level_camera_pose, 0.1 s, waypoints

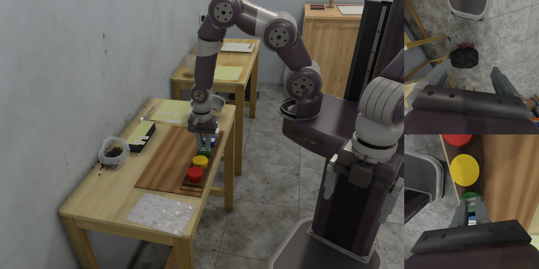R -23 694 967, 0 100 0, -98 0 22, 20. L 281 475 456, 0 100 0, 77 0 -63, 94. Base. Camera 755, -2 55 83, 100 4 0
R494673492500600500402500522020 L570619364500600500577500437094 B500500500

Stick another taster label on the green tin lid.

R494674492501600499402501522020
